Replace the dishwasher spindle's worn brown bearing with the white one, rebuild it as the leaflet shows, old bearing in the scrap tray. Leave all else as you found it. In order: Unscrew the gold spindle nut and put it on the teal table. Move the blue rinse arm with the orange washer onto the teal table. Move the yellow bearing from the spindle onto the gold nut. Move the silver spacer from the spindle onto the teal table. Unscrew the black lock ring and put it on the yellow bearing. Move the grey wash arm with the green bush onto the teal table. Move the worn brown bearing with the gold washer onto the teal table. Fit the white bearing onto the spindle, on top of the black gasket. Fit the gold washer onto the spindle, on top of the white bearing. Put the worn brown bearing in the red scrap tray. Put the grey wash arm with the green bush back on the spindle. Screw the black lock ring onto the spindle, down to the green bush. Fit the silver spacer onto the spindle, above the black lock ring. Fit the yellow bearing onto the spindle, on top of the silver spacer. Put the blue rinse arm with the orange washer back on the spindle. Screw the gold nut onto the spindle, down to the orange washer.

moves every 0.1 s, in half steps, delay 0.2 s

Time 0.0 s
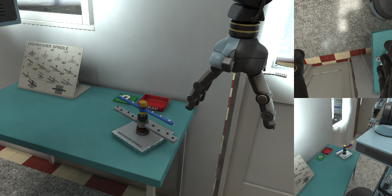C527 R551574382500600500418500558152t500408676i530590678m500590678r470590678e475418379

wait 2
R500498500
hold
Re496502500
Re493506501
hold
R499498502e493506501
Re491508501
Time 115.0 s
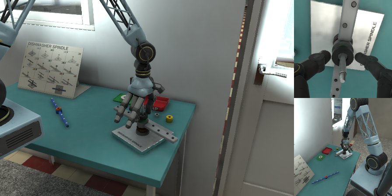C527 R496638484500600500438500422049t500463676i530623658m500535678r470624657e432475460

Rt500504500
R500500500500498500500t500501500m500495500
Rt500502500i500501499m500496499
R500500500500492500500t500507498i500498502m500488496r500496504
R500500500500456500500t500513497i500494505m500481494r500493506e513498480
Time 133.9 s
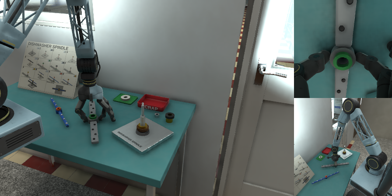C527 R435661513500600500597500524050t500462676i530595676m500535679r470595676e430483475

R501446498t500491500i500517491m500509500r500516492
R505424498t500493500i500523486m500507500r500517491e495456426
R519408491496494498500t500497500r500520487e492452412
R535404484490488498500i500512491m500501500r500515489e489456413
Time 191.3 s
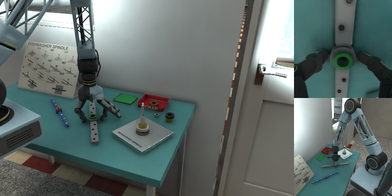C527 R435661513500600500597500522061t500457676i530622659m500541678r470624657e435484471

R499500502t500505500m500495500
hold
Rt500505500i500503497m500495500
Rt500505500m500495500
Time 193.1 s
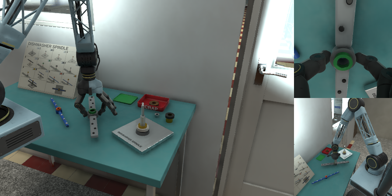C527 R435653513500600500597500522045t500465675i530607670m500533678r470605671e435479464

R503494499i500495502
R509482495500498500500i500495502r500496502
R519464491500496500500
R533446484500492500500
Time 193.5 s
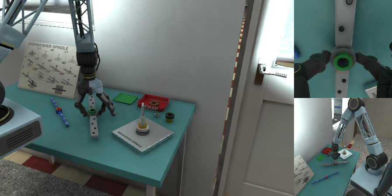C527 R435653513500600500597500522045t500465675i530599674m500533678r470598675e435479464

R549430477500486500500e498466419
R563420470500480500500e481460418
R573420466499476502500e465460429
R580424465499474502500e459464443
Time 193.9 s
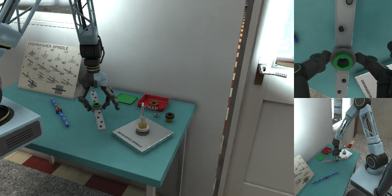C527 R441643510500600500596499528045t500465675i530596676m500533678r470595677e435474452

R584430462499474502500e468472447
R586434461500472500500e484480445
R592440459498472499500e500488444
R594446458498472499500
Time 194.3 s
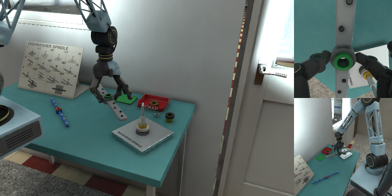C527 R459626502500600501589500546045t500465675i530596676m500533678r470595677e428466439

R595452456500474500500
R598458455500476500500
R594468458498478499500
R586480461498484499500
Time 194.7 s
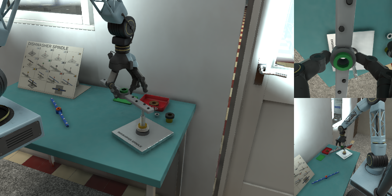C527 R478615493500600501578500563045t500465675i530596676m500533678r470594677e429465428

R566494467500490500500
R547506477
R526516489
R510522498499500497500
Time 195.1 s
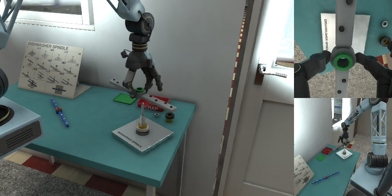C527 R494612485499600500571500571045t500465675i530596676m500533678r470594677e434467422

R500516500
R498508499
hold
hold
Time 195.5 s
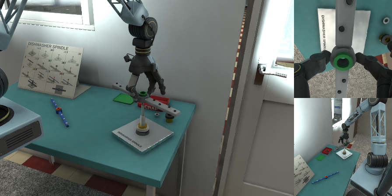C527 R496616485500600500571500571045t500465675i530596676m500533678r470594677e437469422

hold
R500506500e509506495
R500518500
R500530500
R499540502
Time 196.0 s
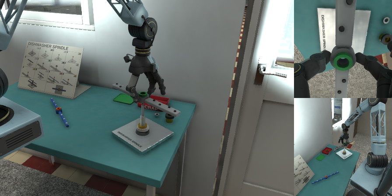C527 R496616484500600500571500571045t500465675i530596676m500533678r470594677e438469422

R498550499
R498558499
R498554499
R500546500
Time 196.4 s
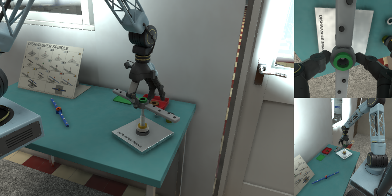C527 R496624485500600500571500571045t500465675i530596676m500533678r470594677e443472424

R500532500
R500524500
R498524499
R498530499
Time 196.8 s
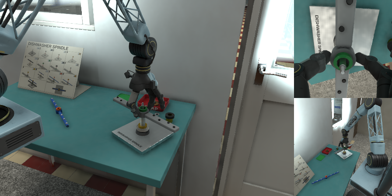C527 R496633484500600500571500571045t500465675i530596676m500533678r470594677e449477427

R501540498
R500544500
R500536500
R500522500
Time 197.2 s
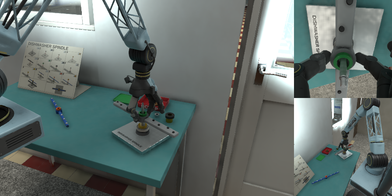C527 R496641484500600500571500571045t500465675i530596676m500533678r470594677e452480429

R500508500
hold
hold
R500500500t500515496m500477493
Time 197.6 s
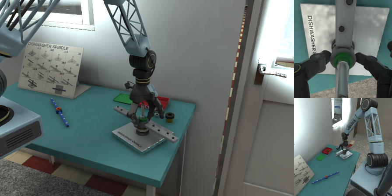C527 R496646484500600500571500571045t500465675i530596676m500533678r470594677e455482432

Rt500505499m500492498
Rt500499500m500500501
R500498500m500501500e503502493
R500488500t500499500
R500474500m500500499
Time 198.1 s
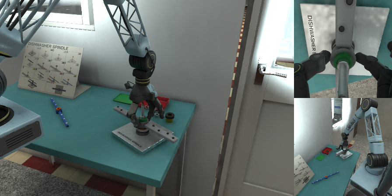C527 R496646484500600500571500571048t500463676i530596676m500535678r470594677e455482432

R500450500t500497500m500502500
R500428500t500495500i500510495m500505500r500510495
R500406500i500519489r500517491
R500396500i500520488r500521487
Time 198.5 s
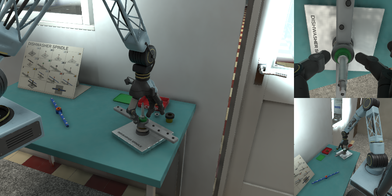C527 R496639484500600500571500571051t500462676i530596676m500536678r470595677e453480429

R501402503i500518488r500519487
R505416504499498502500i500511492r500513490e460472476
R515440515i500508494r500509493
R528460525499496502500i500505496r500505496
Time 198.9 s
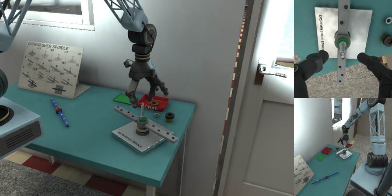C527 R496619485501600500571499571059t500458676i530618662m500540678r470617663e441471423

R544490545499494502500r500503497
R558512557499490502500
R568534566500488500500r500501499
R569550567500488500500r500504496
